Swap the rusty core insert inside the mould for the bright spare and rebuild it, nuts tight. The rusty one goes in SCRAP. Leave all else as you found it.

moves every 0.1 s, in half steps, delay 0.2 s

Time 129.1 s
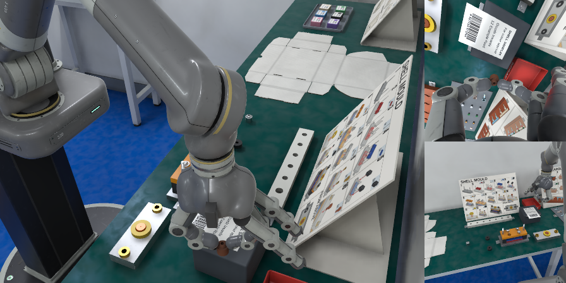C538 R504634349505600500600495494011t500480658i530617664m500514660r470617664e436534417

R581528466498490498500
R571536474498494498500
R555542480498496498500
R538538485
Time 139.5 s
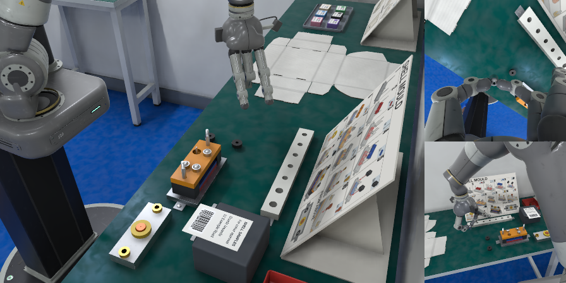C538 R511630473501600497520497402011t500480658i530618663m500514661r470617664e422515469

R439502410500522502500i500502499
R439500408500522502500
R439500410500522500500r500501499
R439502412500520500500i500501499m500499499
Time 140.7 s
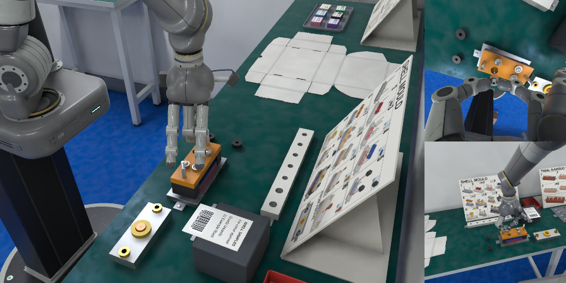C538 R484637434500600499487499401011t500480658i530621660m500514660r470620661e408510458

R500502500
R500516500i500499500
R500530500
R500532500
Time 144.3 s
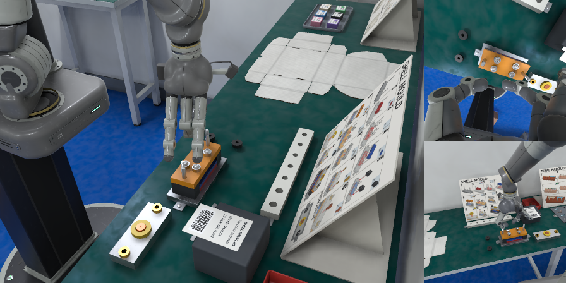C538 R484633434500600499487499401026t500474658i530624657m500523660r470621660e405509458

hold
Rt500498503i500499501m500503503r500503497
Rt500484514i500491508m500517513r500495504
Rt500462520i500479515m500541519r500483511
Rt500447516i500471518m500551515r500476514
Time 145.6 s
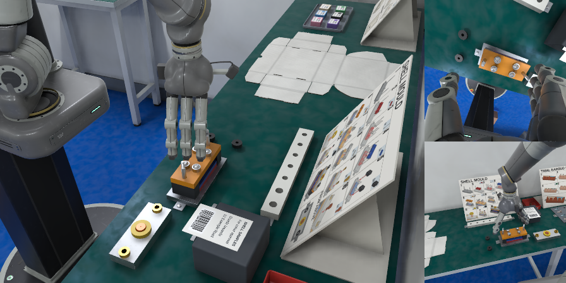C538 R484633434500600499488499401152t500408676i530590678m500590678r470590678e404509458

R460496425500446500500t500508499i500490499m500490499r500490499
R453496415500438500500t500507499i500490499m500489499r500489499
R453496413500438500500t500507500i500489500m500489500r500489500
R455498413500438502500t500507500i500488500m500488500r500488500
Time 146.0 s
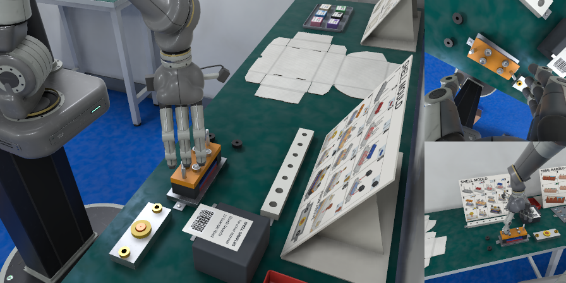C538 R477632421501600499521499402128t500422676i530574678m500573678r470574678e401509455

R455498415500438502500t500507499i500488500m500487500r500487500
R453498415500438502500t500508499i500488500m500488500r500488500
R453500413500438500500t500509500i500495500m500495500r500495500
R457508415500438500500t500510500i500495500m500495500r500495500
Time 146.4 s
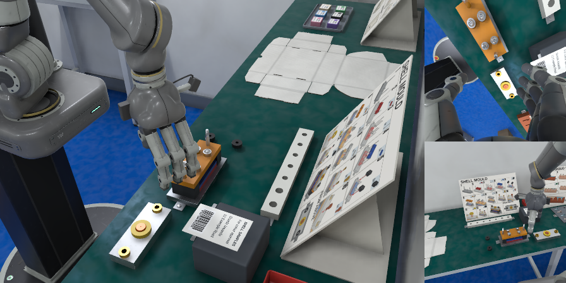C538 R467631402501600500564500423104t500430676i530559678m500558678r470558678e400509452

R466540435498452502500t500510500i500496500m500497500
R477574459498470502500t500511500
R489580480498484500500t500502500m500497500r500498500e555518476
R498566494t500501500m500499500
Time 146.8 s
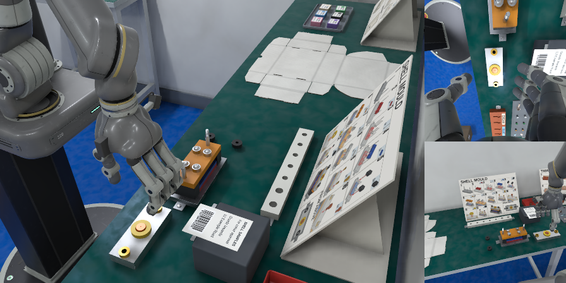C538 R458637386500600501589500455088t500440676i530553678m500552678r470553678e408511446

R500536502t500501500
R500512502t500505500i500497500m500498500r500498500
Rt500501500i500499500m500501500r500499500
Rt500504500i500497500m500498500r500498500
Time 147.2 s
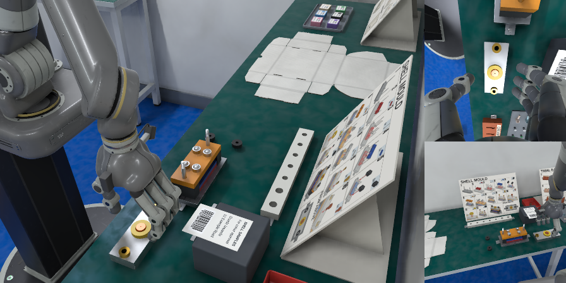C538 R457649384500600500591500459084t500443676i530552678m500551678r470551678e414513443

R500502500i500497500m500497500r500497500
R498528500t500505500i500495500m500495500r500495500
R498556502t500505500i500496500
R500558500t500505500r500497500
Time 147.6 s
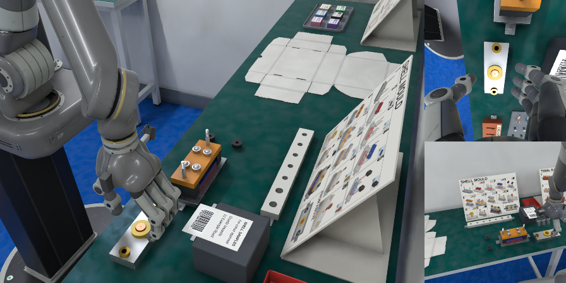C538 R457652384500600500591500459077t500447676i530548678m500548678r470548678e416514442

R500542500i500498500m500498500r500498500
R498522500t500516497i500491499m500491499r500491499
R500510500t500506500i500493500m500494500r500494500
Rt500507500i500499500m500499500r500495500
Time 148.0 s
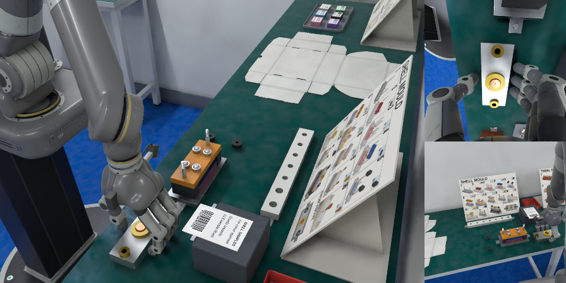C538 R457661384500600500591500459065t500454676i530543678m500543678r470544678e422517439

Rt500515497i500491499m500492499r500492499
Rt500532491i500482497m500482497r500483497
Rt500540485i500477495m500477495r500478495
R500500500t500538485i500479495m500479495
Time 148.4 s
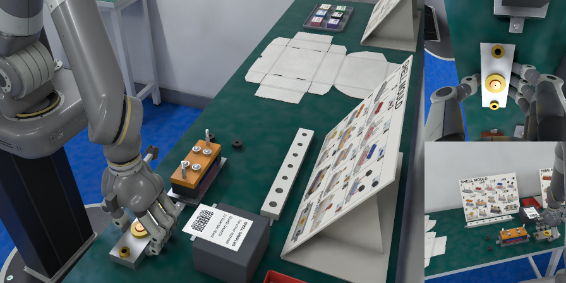C538 R457662384500600500591500459052t500462675i530538678m500538678r470538678e422517438

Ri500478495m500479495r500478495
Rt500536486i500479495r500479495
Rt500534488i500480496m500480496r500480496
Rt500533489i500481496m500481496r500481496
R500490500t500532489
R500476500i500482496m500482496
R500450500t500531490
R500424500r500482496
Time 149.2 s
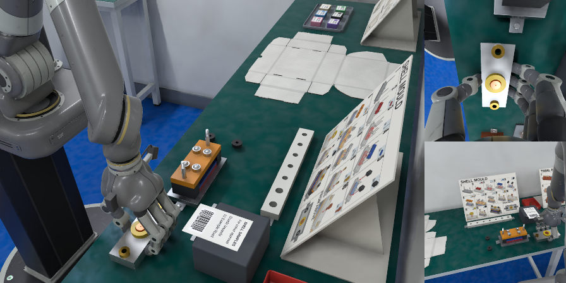C538 R457661384500600500591500459051t500463675i530537678m500537678r470537678e421517439

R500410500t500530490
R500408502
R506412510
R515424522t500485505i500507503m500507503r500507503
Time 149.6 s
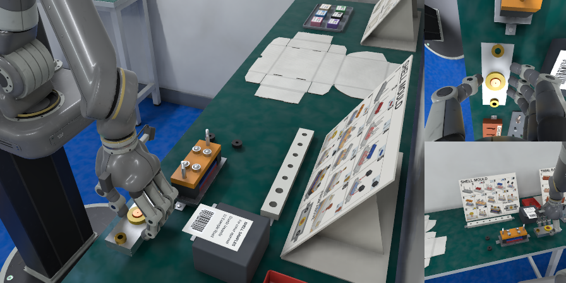C538 R457644384501600499591499459041t500469674i530533677m500533677r470533677e408511446

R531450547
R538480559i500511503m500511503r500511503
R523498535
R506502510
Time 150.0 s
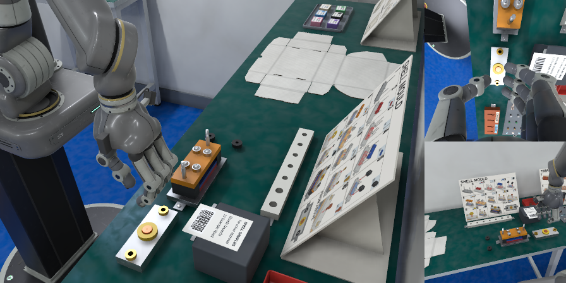C538 R462630392501600499591499459038t500470675i530531678m500531678r470531678e401509451

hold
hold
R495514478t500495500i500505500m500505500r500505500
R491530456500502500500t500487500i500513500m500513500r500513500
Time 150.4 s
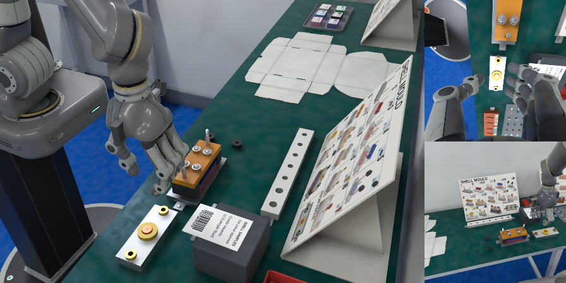C538 R463630395500600500591500459046t500464676i530534678m500534678r470534678e401509451

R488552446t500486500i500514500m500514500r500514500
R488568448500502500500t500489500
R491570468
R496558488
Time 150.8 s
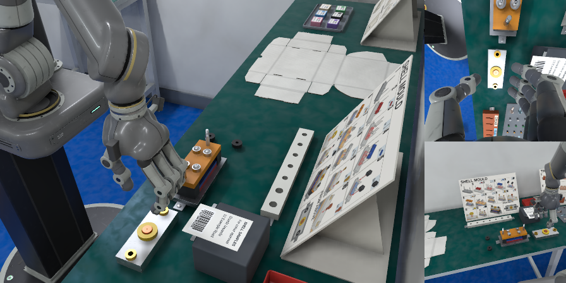C538 R461639385500600500591500458070t500453676i530546678m500546678r470546678e412512445

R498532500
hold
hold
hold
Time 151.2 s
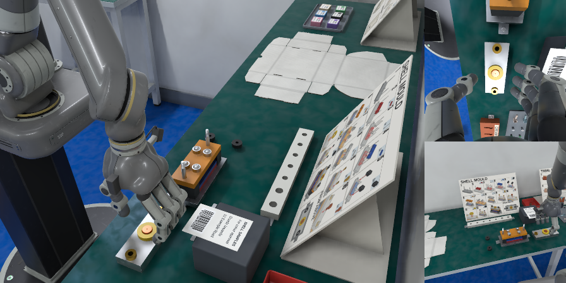C538 R461649383500600500590500457076t500449676i530548678m500548678r470548678e417514442

R500532500t500504500i500497500m500497500r500497500
R500560500t500509499i500496499m500496499r500496499
R500560500t500503500i500497500m500497500r500497500
R500540502t500510499i500494500m500494500r500494500
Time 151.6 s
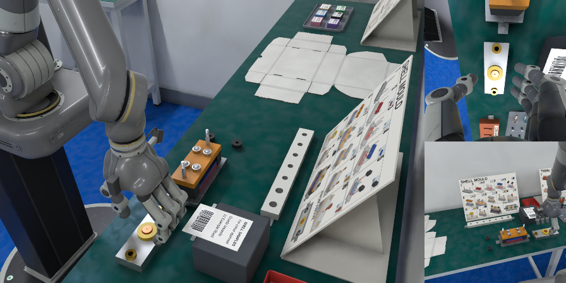C538 R460654383500600500590500457073t500451676i530547678m500547678r470547678e421517440

R500520502t500503500i500497500m500497500r500497500
R500508500t500505500i500490500m500490500r500490500
Rt500504501i500495500m500495500r500495500
Ri500495500m500495500r500495500
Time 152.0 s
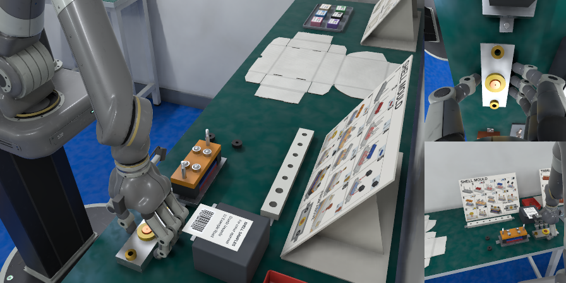C538 R461662383500600500590500457061t500458675i530542678m500542678r470542678e424519437

R500502500t500504500
Rt500519495i500489498m500489498r500489498
Rt500534488i500482496m500481496r500481496
Rt500539485i500479495m500479495r500479495
Rt500537486i500479495m500479495r500479495
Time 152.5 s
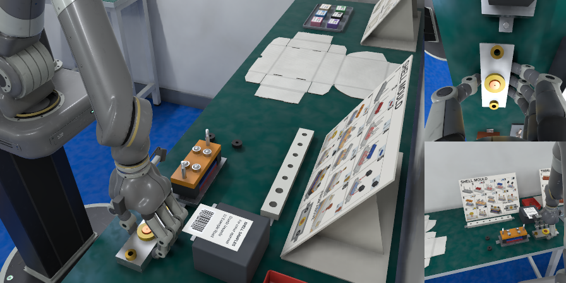C538 R461662383500600500590500457052t500462676i530537678m500537678r470537678e424519437

Rt500534488i500480495m500480495r500480495
R500500500t500531490i500482496m500481496r500481496
R500490500t500530490i500483496m500482496r500482496
R500474500m500483496r500483496
R500448500t500529491
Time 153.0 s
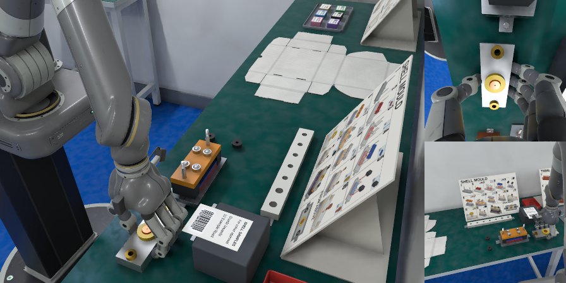C538 R461661383500600500590500457051t500462675i530537678m500537678r470537678e423518437

R500426500i500484496
R500408498t500528491
R502404502
R506408512
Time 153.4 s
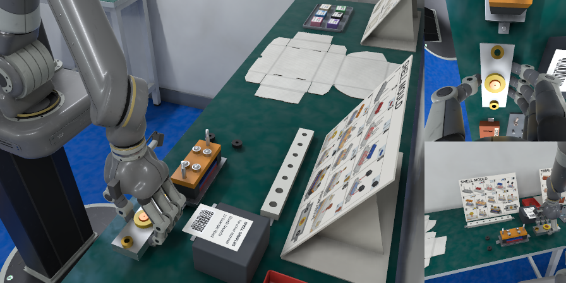C538 R461647383500600500591500458052t500462675i530537678m500537678r470537678e415514443

R515418524
R530446551500498502500
R542476577
R547494589
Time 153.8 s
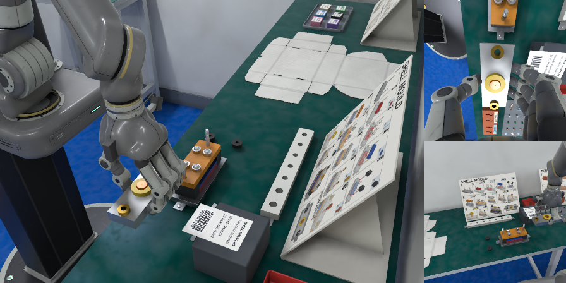C538 R464631389500600499591500458052t500462675i530537678m500537678r470537678e404510449

R549498589
R547498587
R547498589
R547498589
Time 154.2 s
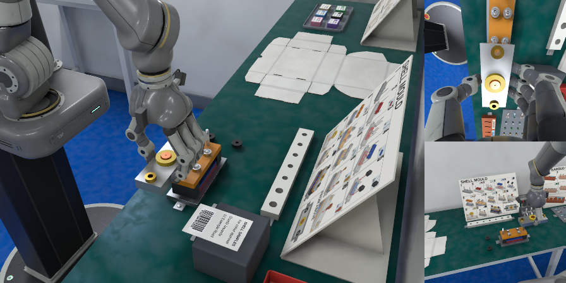C538 R475630408499600499591500458052t500462675i530537678m500537678r470537678e403509453

R545498583502498498500
R532506559
R517514534
R506510514
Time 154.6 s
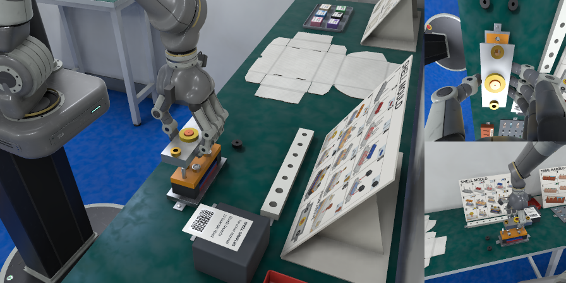C538 R484631425500600499591500459052t500462675i530537678m500537678r470537678e406510455

hold
hold
hold
hold
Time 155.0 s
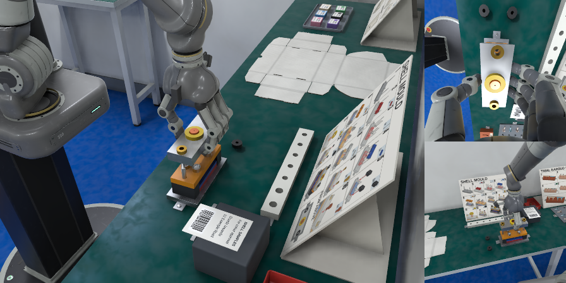C538 R485633427500600500591500459052t500462675i530537678m500537678r470537678e407510456

hold
R500504500
R500512500
R500516500
R500516500
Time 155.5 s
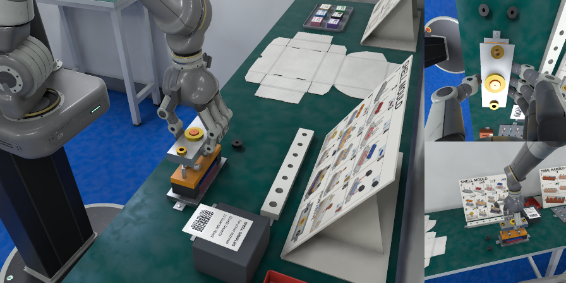C538 R485635427500600500591500459052t500462675i530537678m500537678r470537678e408510456

R500520500
R500526500
R500524500
R498518500
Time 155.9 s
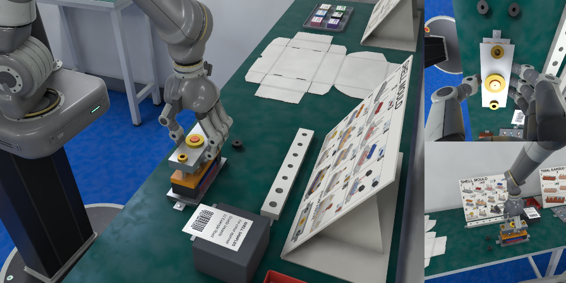C538 R485640427500600500591500459052t500462675i530537678m500537678r470537678e412511455

R498514500
R500510500
R500504500
hold
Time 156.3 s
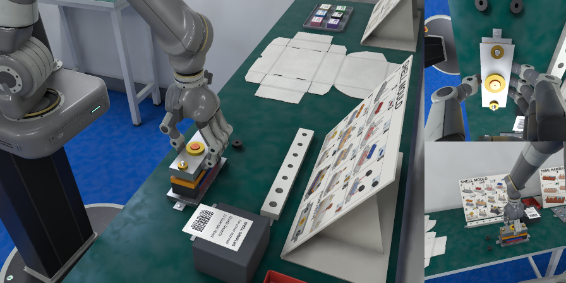C538 R485645427500600500591500459052t500462675i530537678m500537678r470537678e414512455

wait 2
R500498500
R500500500
R500502500
R500502500
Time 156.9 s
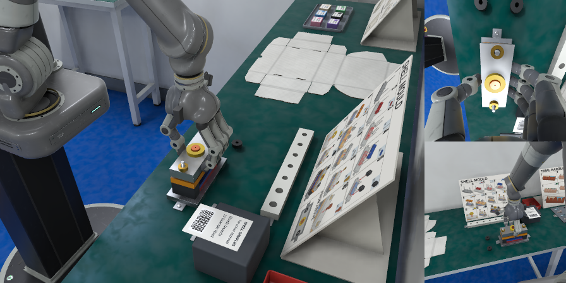C538 R485645427500600500591500459052t500462675i530537678m500537678r470537678e415512455

hold
R498498500
hold
hold
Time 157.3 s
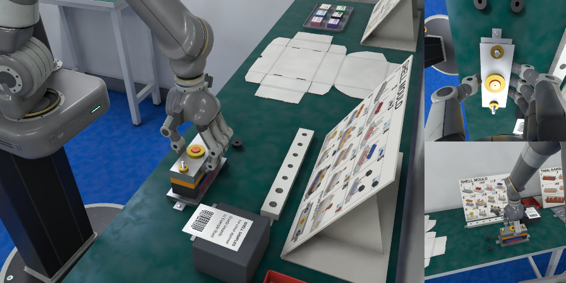C538 R485646427500600500591500459052t500462675i530537678m500537678r470537678e415512455

R500500500t500514497i500492499m500492499r500492499
Rt500501500i500499500m500499500r500499500
Rt500499500i500502500m500502500r500502500
Rt500498500i500503500m500503500r500503500
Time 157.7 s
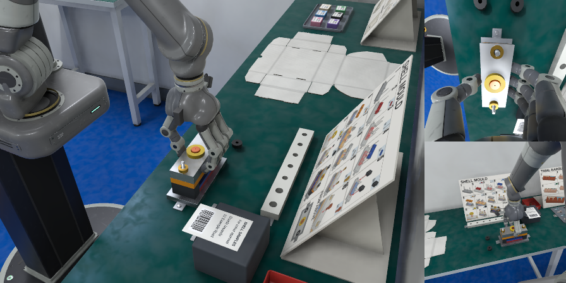C538 R485646427500600500591500459055t500460676i530538678m500538678r470538678e415512455

Rt500497500i500504500m500504500r500504500
Rt500496500i500504500m500504500r500504500
Rt500496500
hold
R500488500
R500466500
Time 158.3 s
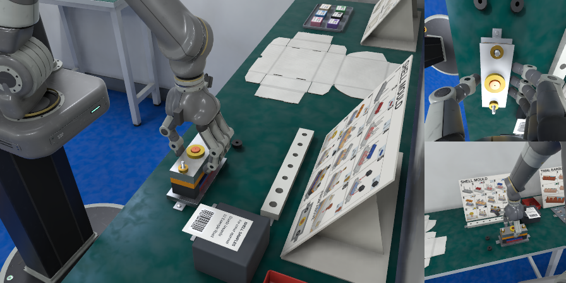C538 R485646427500600500591500459063t500456676i530542678m500542678r470543678e415512455

R504444508t500508500i500492500m500491500r500491500
R515428522498500498500t500512500i500488500m500488500r500488500
R533440545498500496500t500507500i500494500m500494500r500494500
R552470568498500496500t500511498i500495499m500495499r500495499
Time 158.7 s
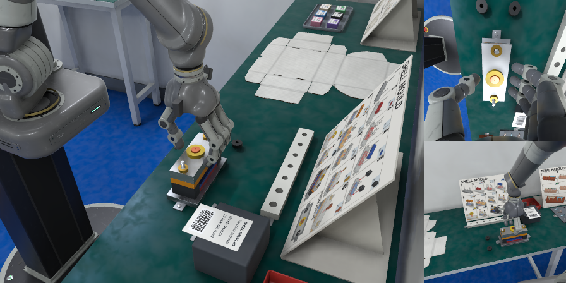C538 R485639427501600500591499459061t500456676i530541678m500541678r470541678e411511455

R564496582498500498500t500503500i500497500m500497500r500496500
R567502588498500498500t500509498i500494499m500494499r500494499e541512527
R563508584500500496500t500521493i500487497m500487497r500487497
R558522578500500494500t500504500i500498500m500497500r500497500
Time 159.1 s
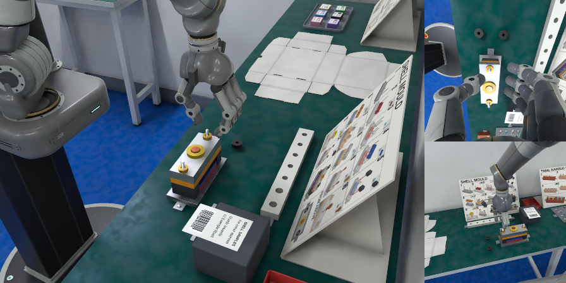C538 R496631441503600498591496459041t500467675i530532678m500532678r470532678e410511458

R544550557500500494500t500494502i500503501m500503501r500503501
R521584527
R504594504500500496500r500504501
R498580496
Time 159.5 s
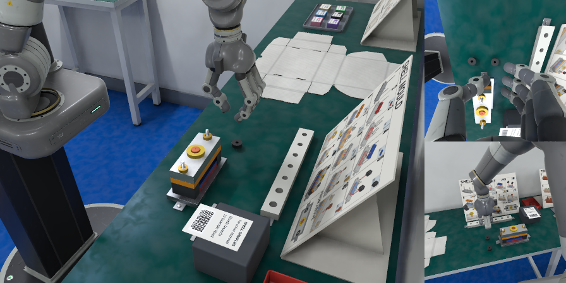C538 R509639458506600497591493459031t500473674i530528677m500528678r470528678e424516465

R496550498t500498501
R498522498
hold
hold
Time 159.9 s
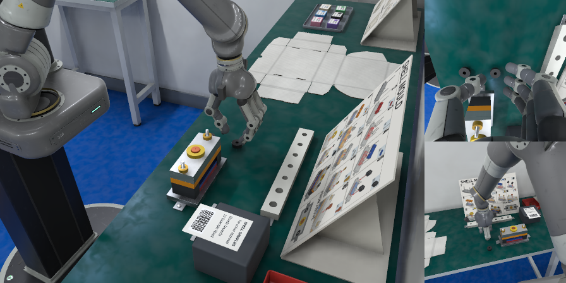C538 R509654458507600497591492459038t500468676i530530678m500530678r470530678e431519465

hold
hold
R502518498t500501500r500499500
R504534496t500504499i500499500m500499500r500498499
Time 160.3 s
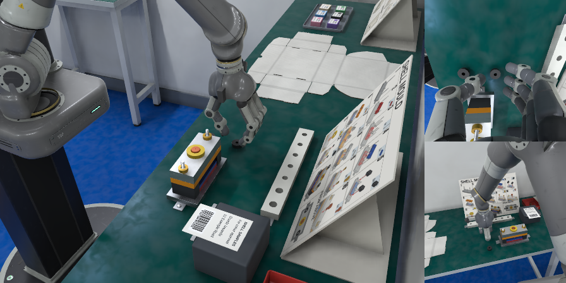C538 R509654458507600497591492459039t500467676i530530678m500530678r470530678e430519465

R504536498t500501500i500501500m500501500r500499500
R500528500t500504500i500497500m500496500r500496500
R498516500t500504500i500496500r500496500
R500508498t500504500m500496500r500495500
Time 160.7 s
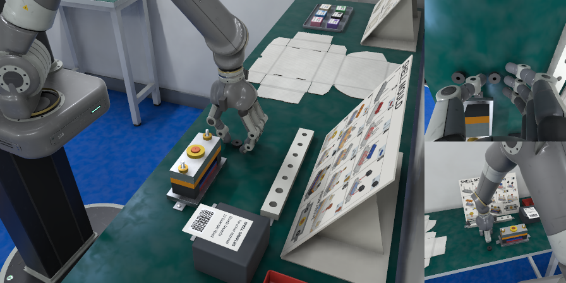C538 R509661458507600497591492459036t500470676i530529678m500529678r470528678e435522465

R502508498t500504500i500496500m500496500r500496500
Rt500504500i500496500m500496500
hold
Rt500508498i500497499m500497499r500496499
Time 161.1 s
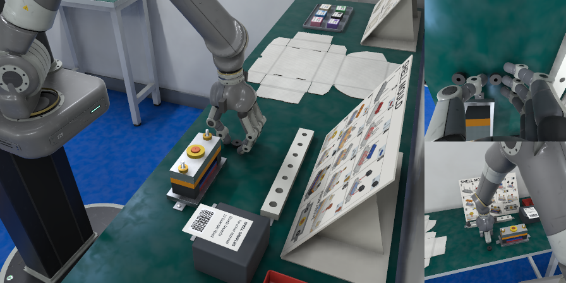C538 R509661458507600497591493459029t500472676i530524678m500524678r470523678e435522465

Rt500520493i500492497m500491497r500490497
R502508498t500529487i500486495m500486495r500485494
R502500498t500520492i500491497m500487496r500490497
R502474498t500512496i500497500m500484496r500496500
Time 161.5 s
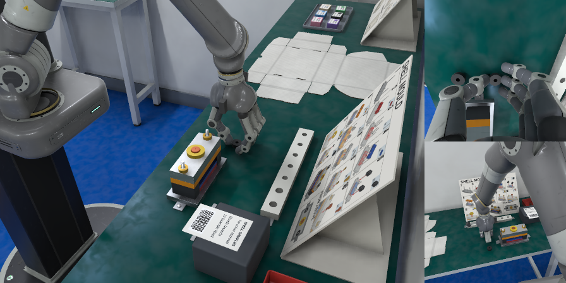C538 R509662458507600497591493459021t500480673i530516675m500525678r470514675e436522465

R502444498500498500500t500504500i500502502m500485496r500502502
R498414500500496500500t500497503m500491498
R500396500500488502500t500496503i500502502m500492498r500503502
R498402496500460502500t500496503i500502502r500503502
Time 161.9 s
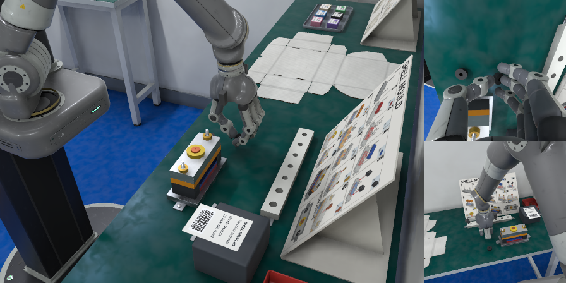C538 R509650457508600497591492460012t500485672i530514675m500521678r470511675e428518464

R494416490500432502500m500495499
R485438476500420502500t500499501i500502501
R475468461500420502500
R467488451500424502500
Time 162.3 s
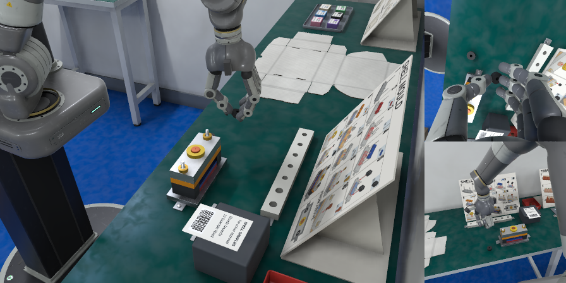C538 R508632455508600500600492503014t500480675i530516677m500518678r470514677e417513460

R464496445500426502500t500499500m500498499r500501501
R462498445500426502500
R462502445500426502500
R462502443498426500500m500499500
